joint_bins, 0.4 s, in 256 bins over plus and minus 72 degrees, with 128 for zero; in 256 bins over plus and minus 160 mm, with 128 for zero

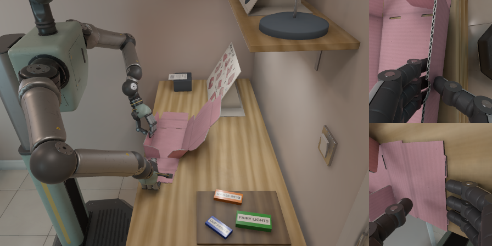R joints 79 73 -123 120 -22 3 -132, 378 -202 32, 13 62 -78, -19 -75 -63, 44, tips 0 -33 145, 23 28 146, 0 28 146, -23 29 146. L joints 53 54 -94 134 -35 -45 122, 360 66 52, 33 -43 -84, -89 15 -43, 0, tips 0 11 139, 23 -3 147, 0 -2 146, -23 0 145. Torso joints 773. Base. Camera 471 -1100 903, 4 82 -57, 100 -7 -4

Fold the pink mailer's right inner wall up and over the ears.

130 127 130 131 125 126 133 99 128 128 128 128 129 128 128 129 128 128 129 128 128 128 128 128 128 128 128 0 128 128 128 128 128 128 128 128 128 128 128 128 128 128 128 128
